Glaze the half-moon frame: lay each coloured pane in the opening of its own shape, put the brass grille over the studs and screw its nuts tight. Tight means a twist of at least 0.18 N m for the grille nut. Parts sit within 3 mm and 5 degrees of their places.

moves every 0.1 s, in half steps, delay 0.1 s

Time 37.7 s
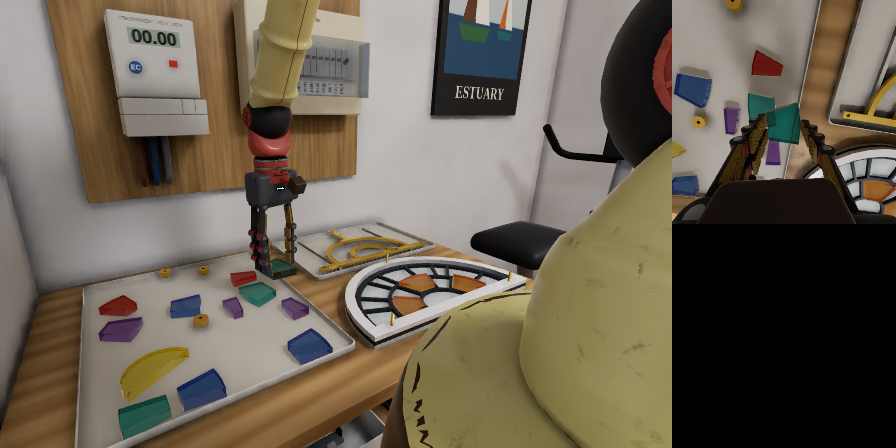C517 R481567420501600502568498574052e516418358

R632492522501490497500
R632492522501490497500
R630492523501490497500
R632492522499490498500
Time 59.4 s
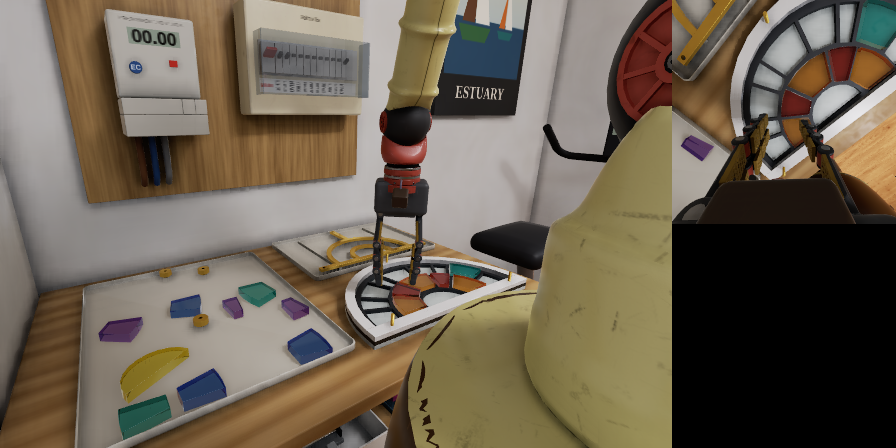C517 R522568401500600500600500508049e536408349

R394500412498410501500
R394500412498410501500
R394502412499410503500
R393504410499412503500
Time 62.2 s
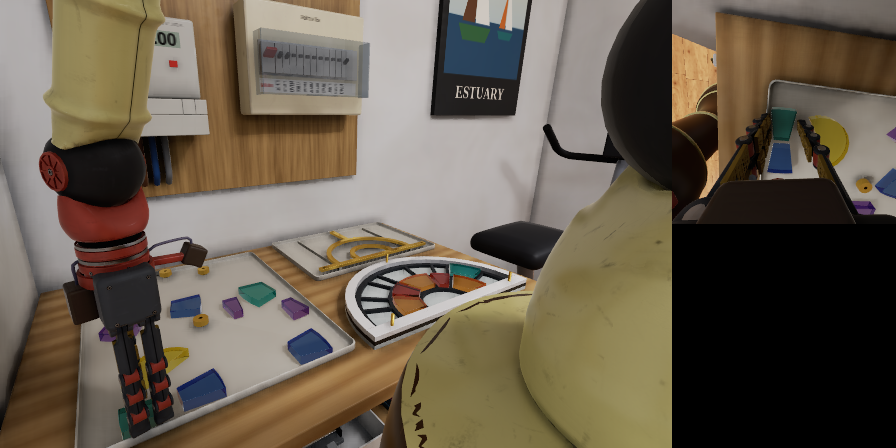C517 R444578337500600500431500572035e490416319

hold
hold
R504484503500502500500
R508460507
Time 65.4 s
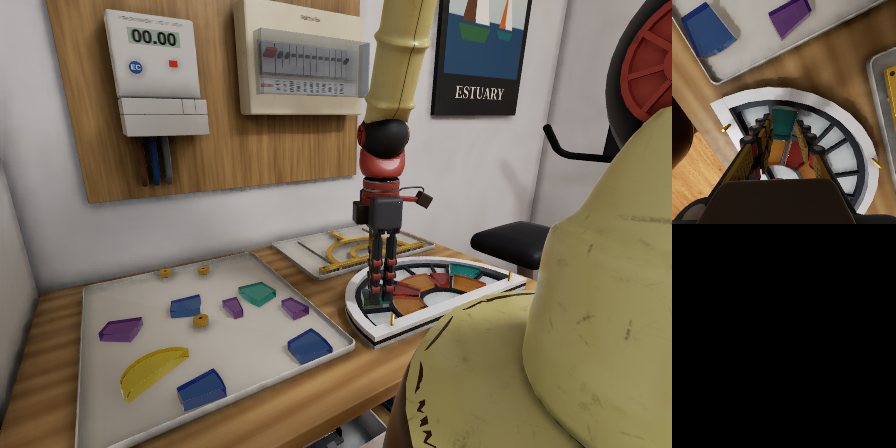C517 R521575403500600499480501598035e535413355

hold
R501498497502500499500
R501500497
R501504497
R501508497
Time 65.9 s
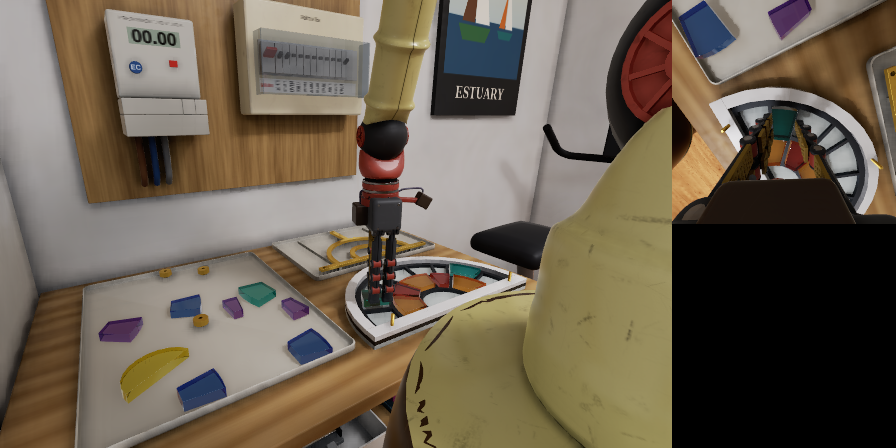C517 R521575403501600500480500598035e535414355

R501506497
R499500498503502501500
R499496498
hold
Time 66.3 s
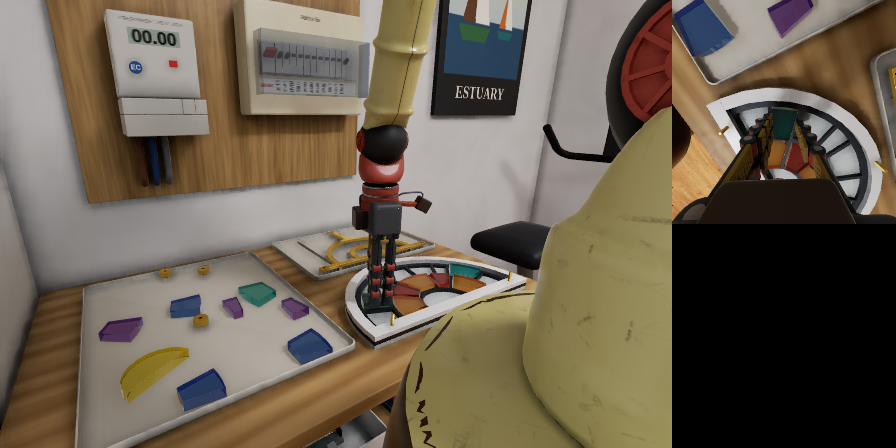C517 R520577403500600501480499598035e534414356

R502496499500500500500
R502500499
R502502499500500500514
R499502498500500500507
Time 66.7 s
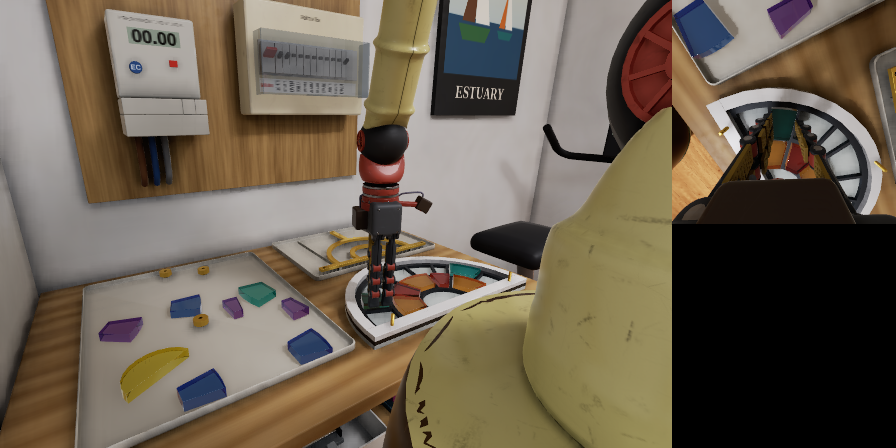C517 R521577403500600500480500598035e534415356

R499498498
hold
hold
hold
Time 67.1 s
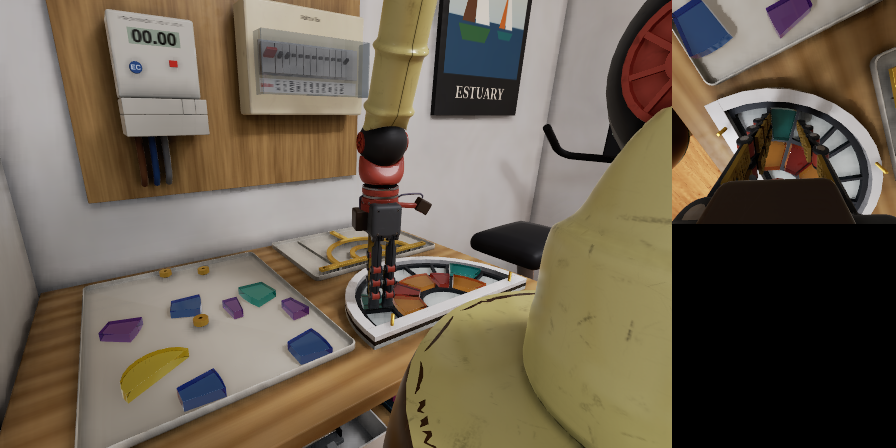C517 R520577404500600500480500598042e534415356

R500492496
R496472493502502499500
R487452484502508499524
R458454459500522500500
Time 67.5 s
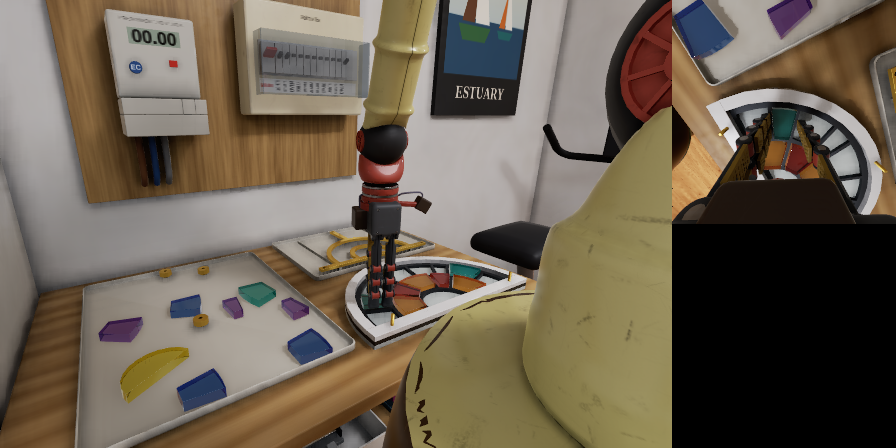C517 R520574403501600501481500598042e534411352

R428472434498536501500
R409492419498544501500
R404502413500546500500
R403506411498548501500
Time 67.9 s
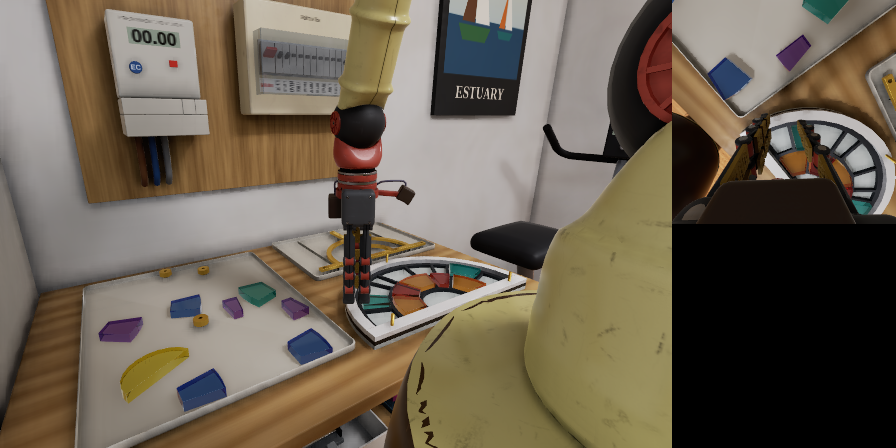C517 R502570387501600501511499599052e525408343

R404504411499550503500
R405504412499550503500
R404504411499548503500
R403506411497548504500
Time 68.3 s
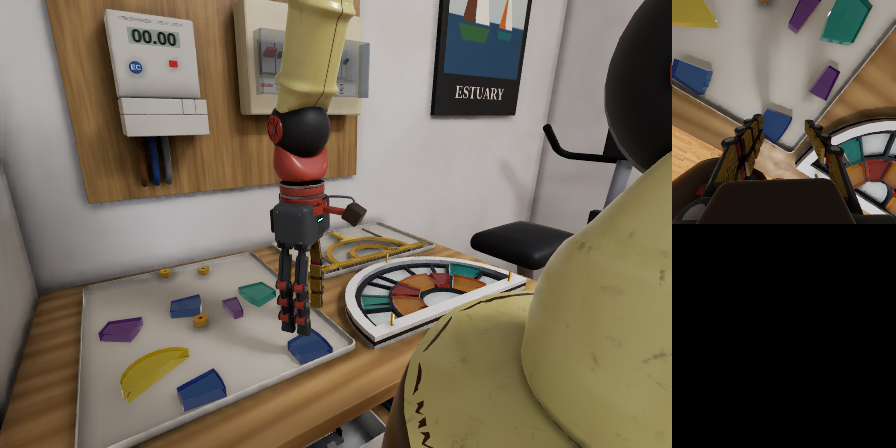C517 R485571372502600501541498591066e514408334

R404506413497548504500
R407506416497546504500
R413506422497542504500
R434508440497534504500
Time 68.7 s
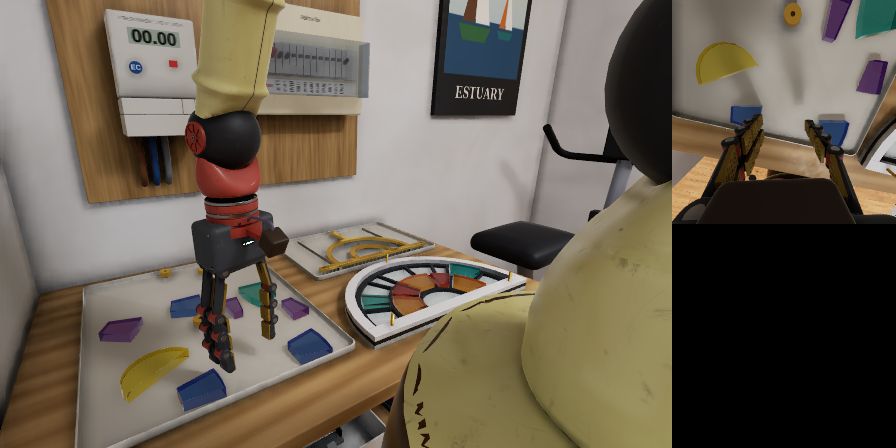C517 R465573354501600501569498572066e503410325

R459512461496522502500
R481508481496512502500
hold
hold
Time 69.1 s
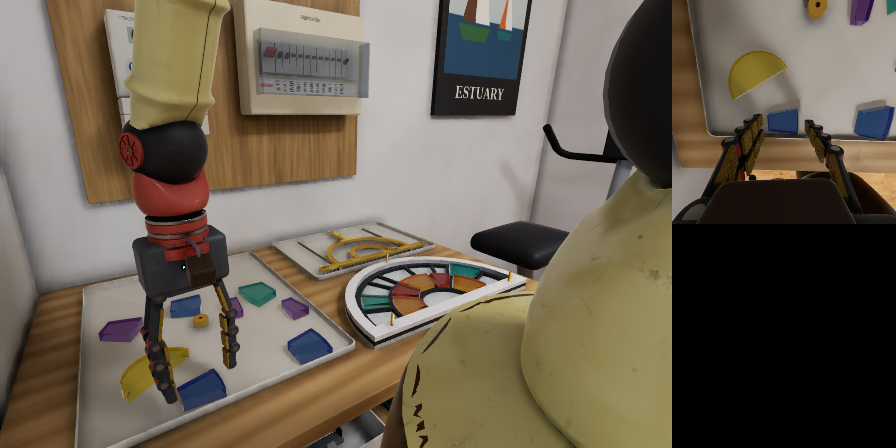C517 R457575347501600500579499561066e499412324

hold
hold
hold
R503498501
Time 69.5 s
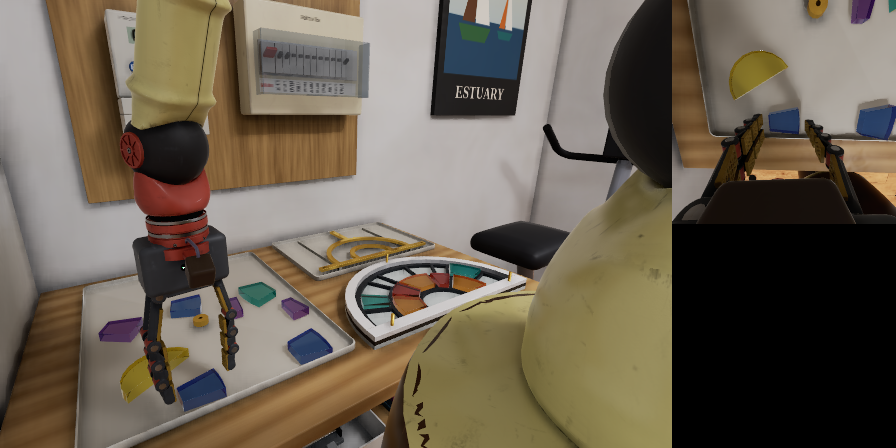C517 R457575347501600500579500562066e499412324

hold
R505496502
hold
hold
hold
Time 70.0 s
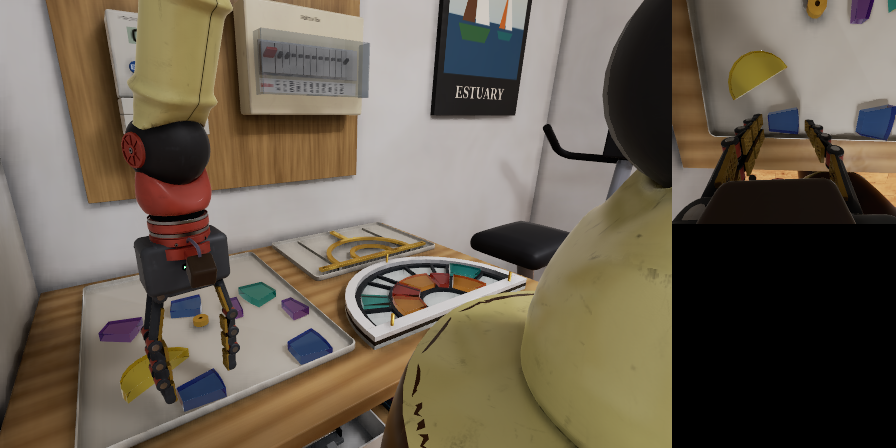C517 R458575347500600500579500562066e499412324

R502512499
R503524501501500502482
R503520501
hold
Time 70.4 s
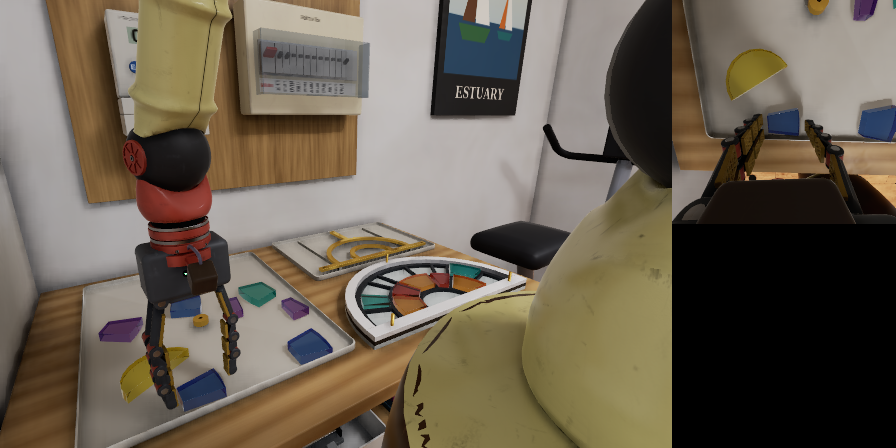C517 R458579347500600500579500562066e497414325

hold
hold
hold
hold
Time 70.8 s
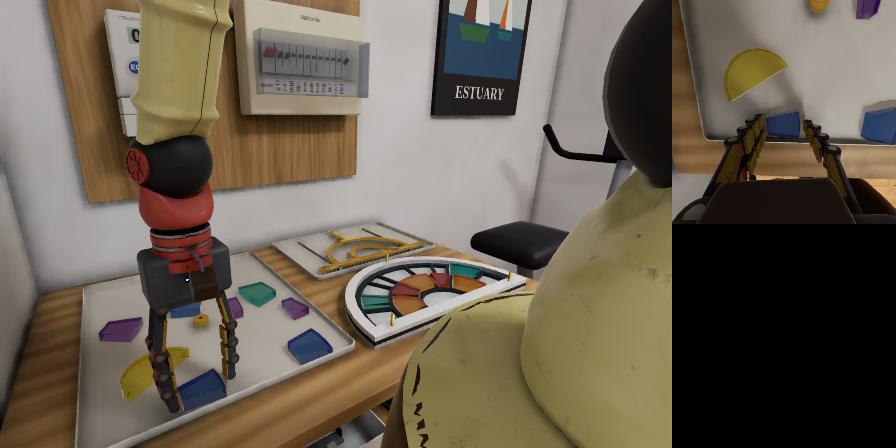C517 R458578347500600500579500562053e497414325

hold
R503492501
R509470504
R520448512
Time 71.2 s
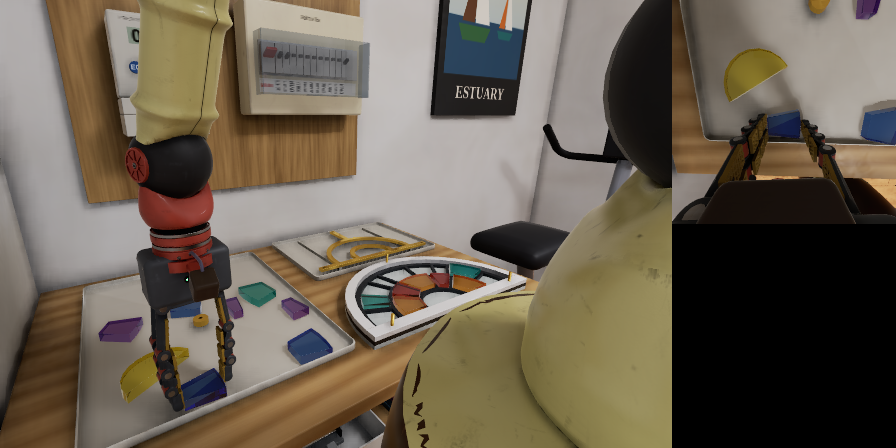C517 R458576347500600500579500562052e499413324

R555448534
R590464554499498498500
R612478569
R615484575
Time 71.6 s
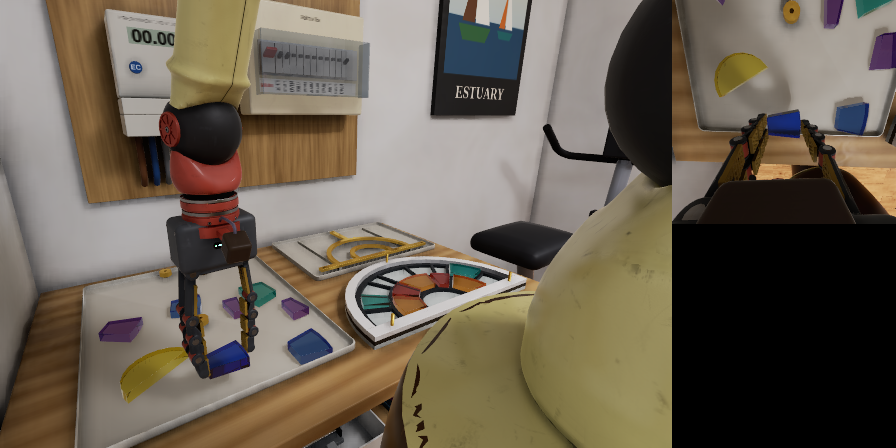C517 R473568357499600499578501563052e512406327

R617486574
R618488573
R618488573
R618490573503498496500
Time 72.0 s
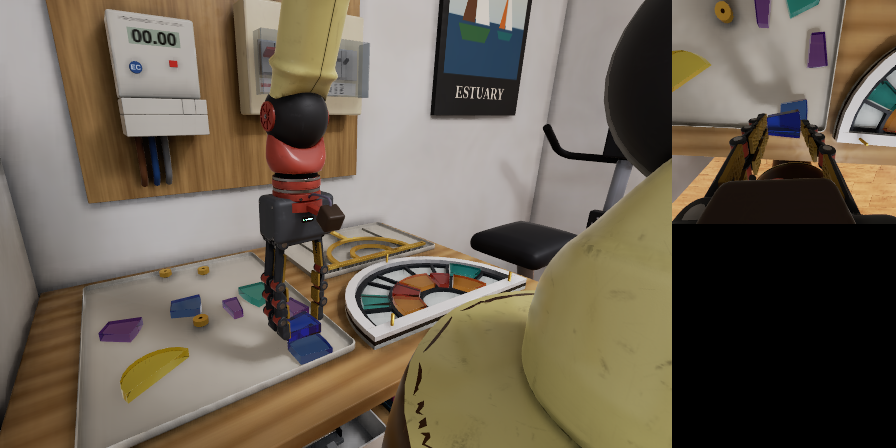C517 R497566372499600499578502562052e525404334

R619492574
R619494574
R617496574
R617496574
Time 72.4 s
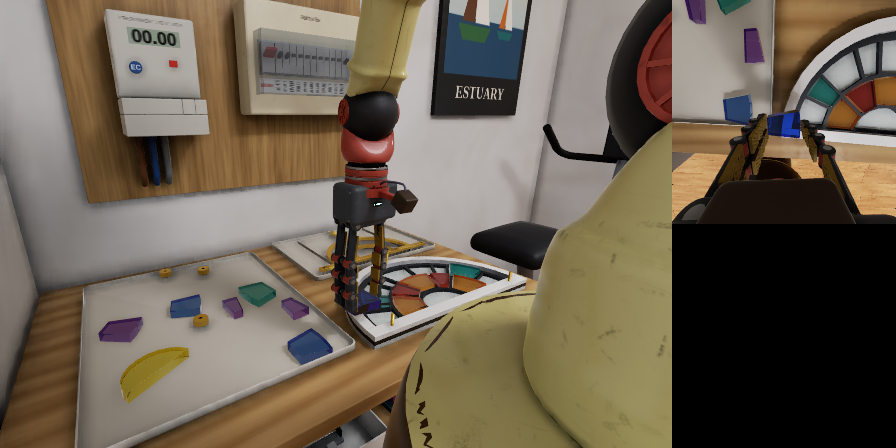C517 R518565386499600499577501563052e537404341

R618498573503498496500
R618498573
R618496573
R617496571501500497500
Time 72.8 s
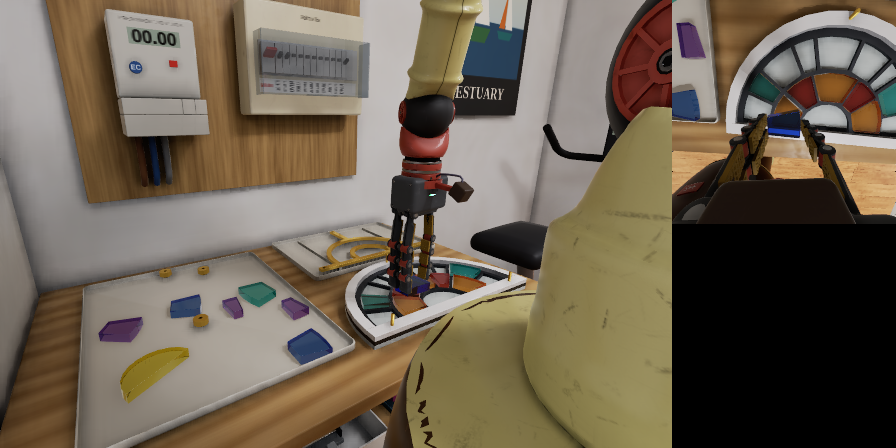C517 R542565402499600499577501564052e549407349

R617498571
R616498572501498497500
R614498573
R609502569
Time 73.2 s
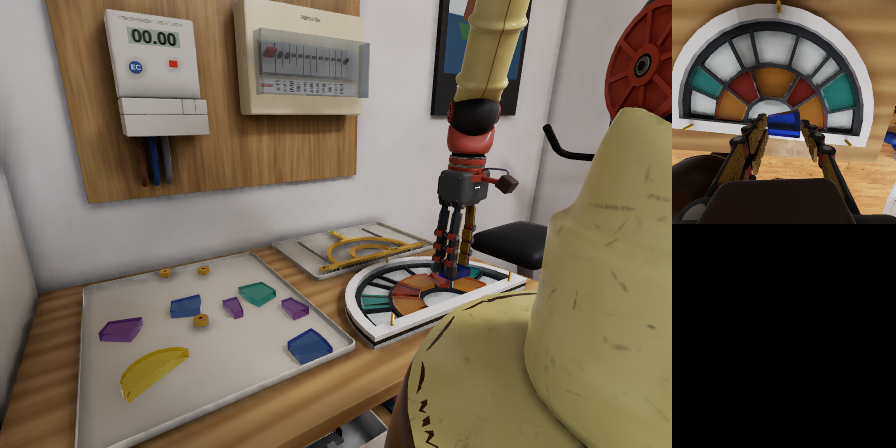C517 R568565419499600499576502565052e561412357

R596514557
R576526545
R545536526
R520538512
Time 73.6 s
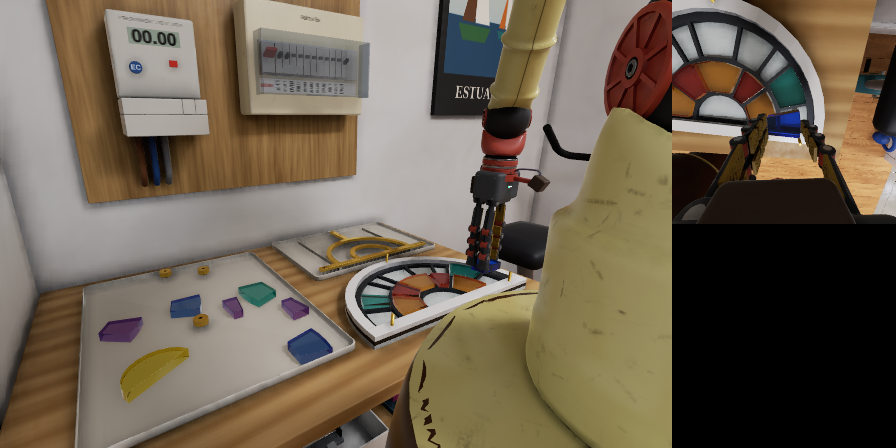C517 R584570429499600499576501565052e570419365

R504526500
hold
hold
hold
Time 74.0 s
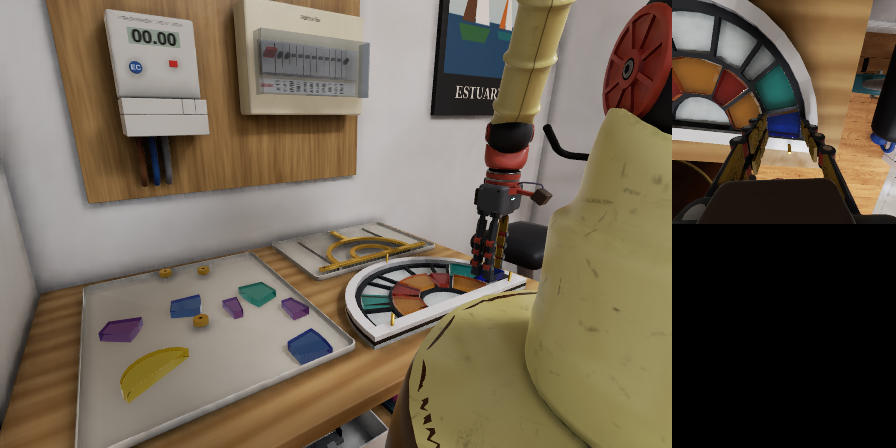C517 R585574429500600500576500565052e570421367

hold
hold
R499496498
hold
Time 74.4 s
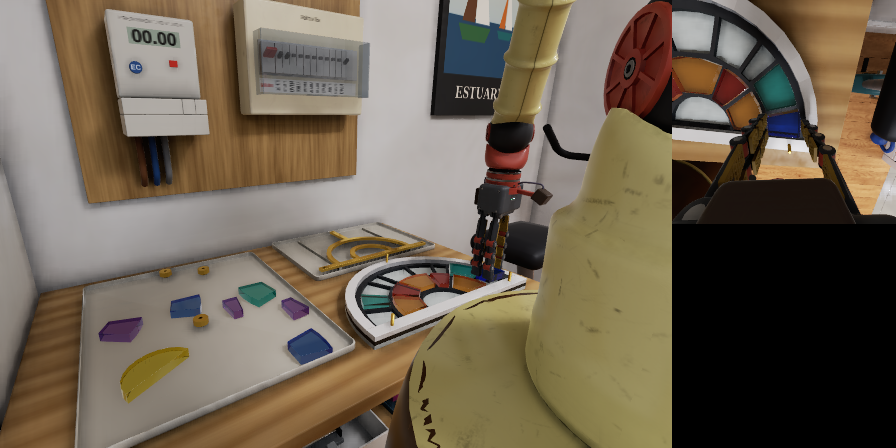C517 R585574429500600500576500565052e570421367

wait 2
R500498496
R502500495
R502500495
R500502496
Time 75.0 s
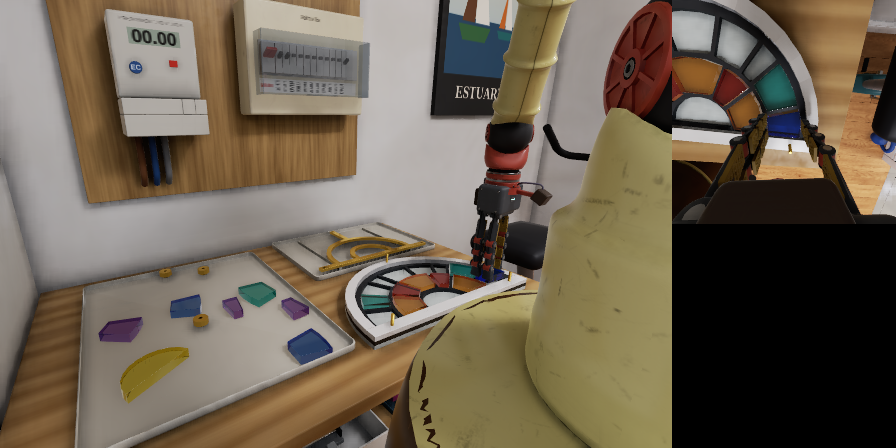C517 R585575429500600500576500565052e570422367

R499502498
R499504498
hold
hold
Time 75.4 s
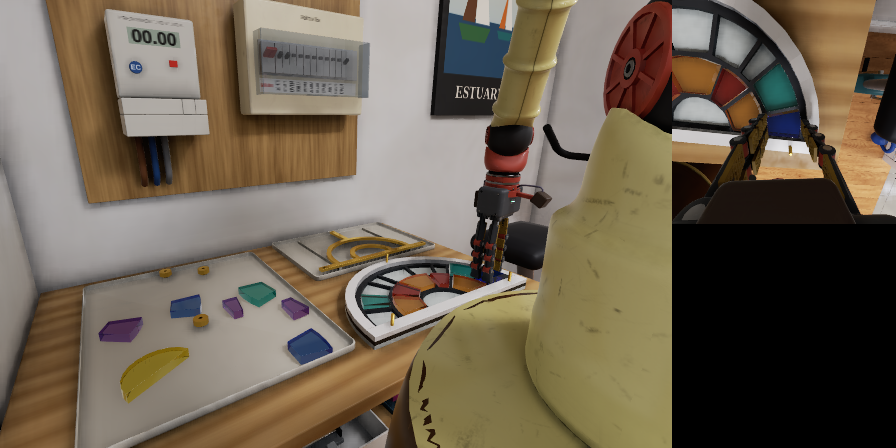C517 R585576429500600500576500565052e570422368

hold
hold
hold
R502498495
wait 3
R500498496502500499515
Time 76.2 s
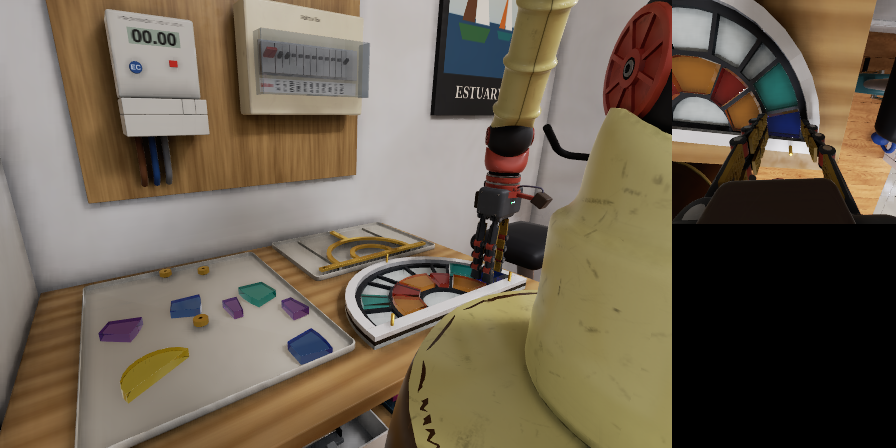C517 R585576429500600499576500565052e570422368

R500498496502498499507
hold
R501498497500500500500
hold
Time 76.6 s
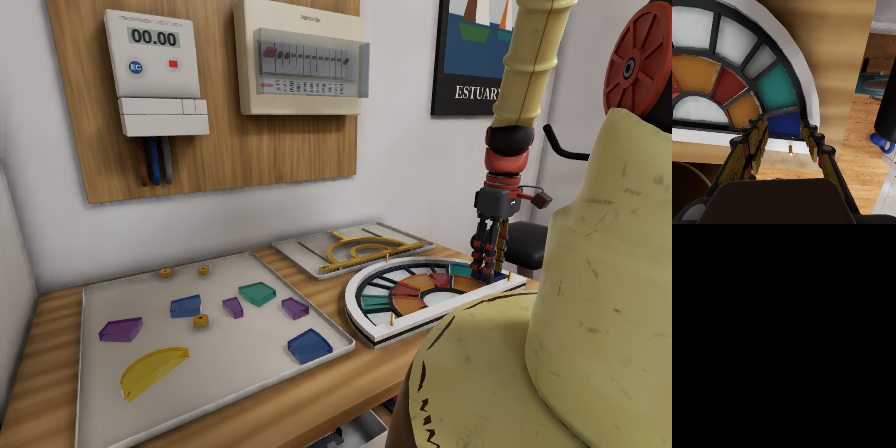C517 R585576429500600500576500565055e570422368

hold
R494484497500498500500
R483460493500494500500
R455452488502486499507
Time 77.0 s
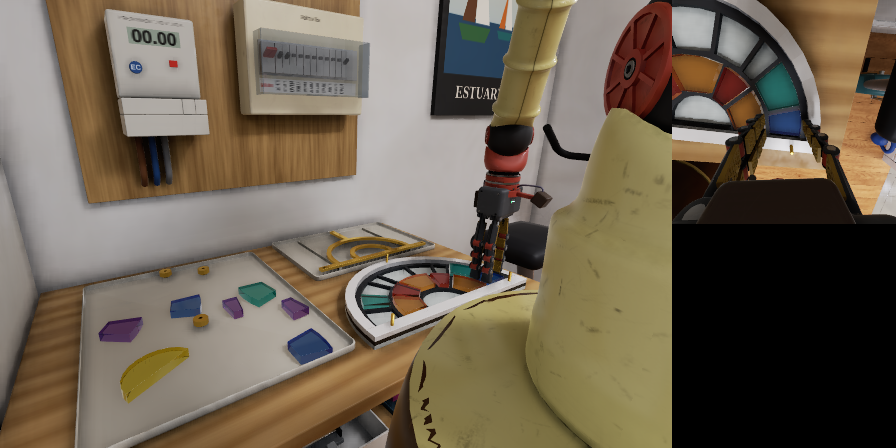C517 R583572428500600500574500567060e569420366

R413466478502474499500
R382486470500462500500
R369496471498458501500
R368502469498458501500
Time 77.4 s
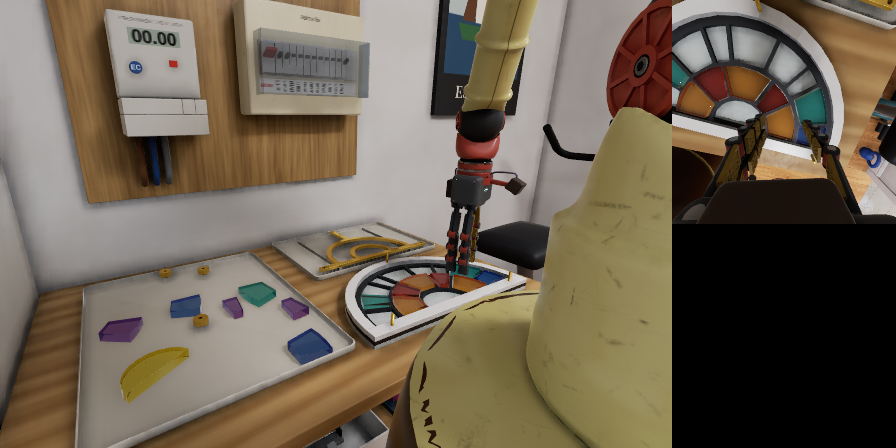C517 R558569423501600500554499584067e557415361

R368504469499456503500
R367502467499456503500
R367502467499458503500
R367502467499458503500
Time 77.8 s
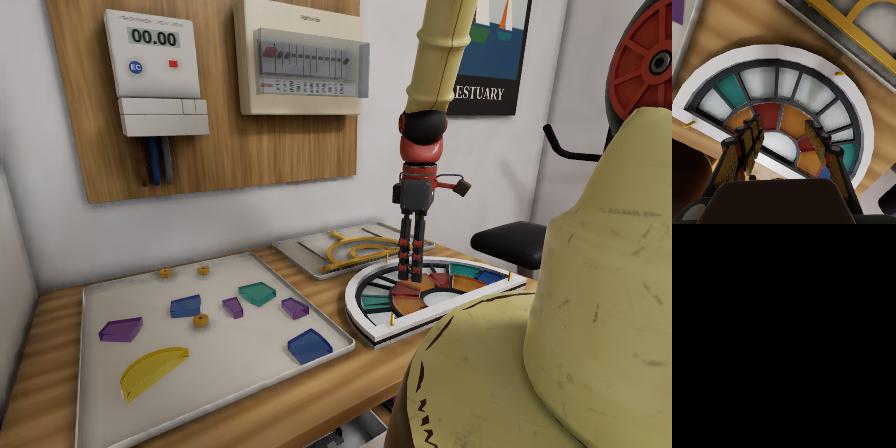C517 R534570417501600500530500595067e542414359

R365502468499456503500
R365502468499456503500
R365502468499456503500
R366502470499458503500
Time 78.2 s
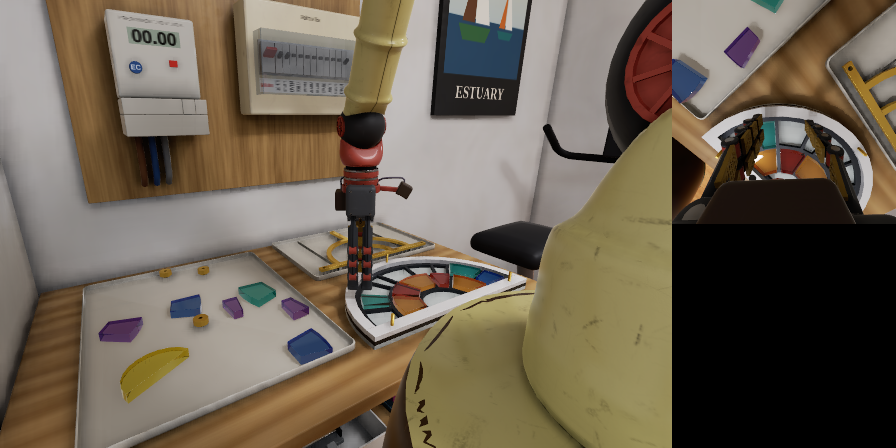C517 R503571410502600500495500600067e527415356

R366502470499458503500
R365502468499456503500
R365502468500456504500
R368502469500458504500
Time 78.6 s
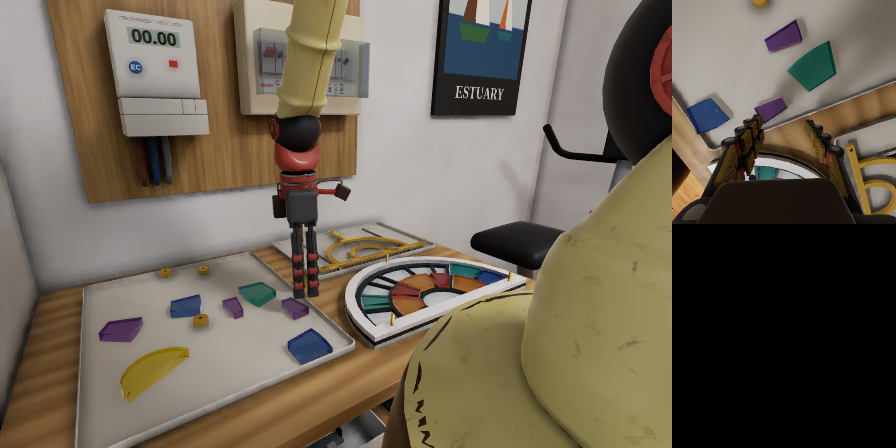C517 R478572404501600500469500595067e512418353

R373502470499460503500
R391504474499464503500
R420510482499474503500
R456510490499486503500
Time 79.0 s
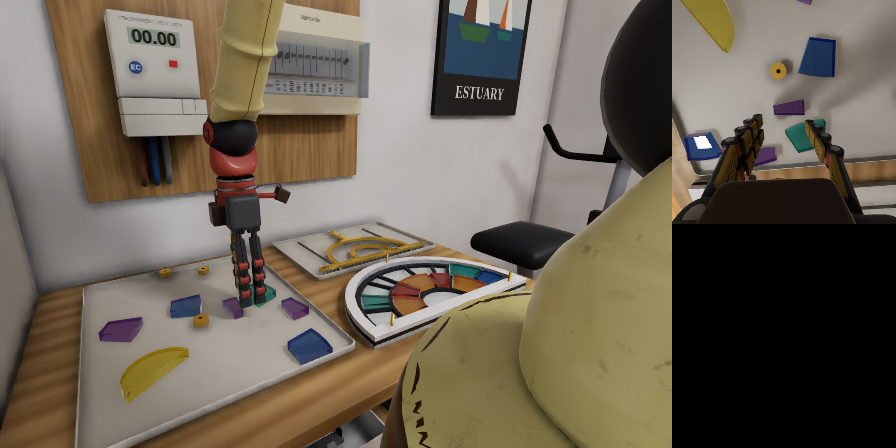C517 R455575398501600500445501584067e500422350

R482504496499494503500
hold
hold
hold
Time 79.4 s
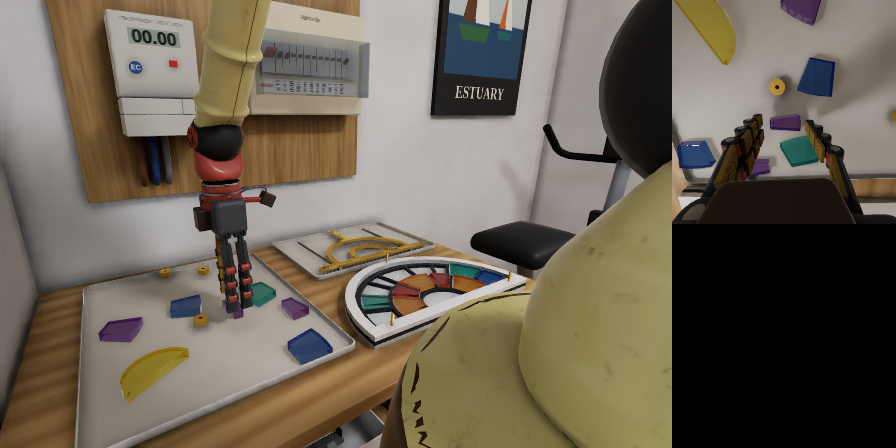C517 R453575398501600500444501583067e499423350

hold
hold
R503496501
R504496503
hold
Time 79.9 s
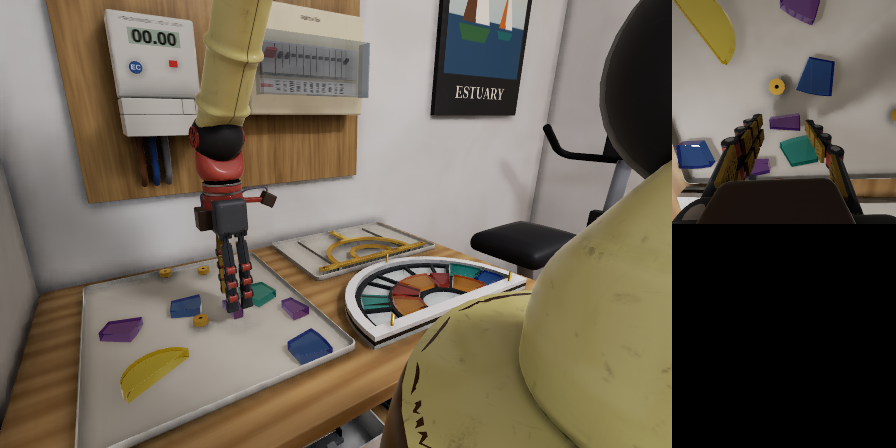C517 R453575399500600500444501583067e499423351

hold
hold
R501510497
R502522499503500501481
R502520499
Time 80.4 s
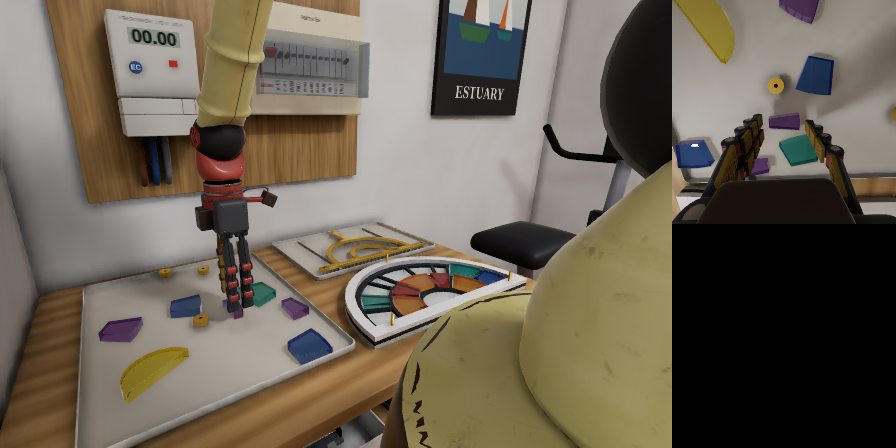C517 R454577399500600500444501583067e498425351

hold
hold
hold
hold
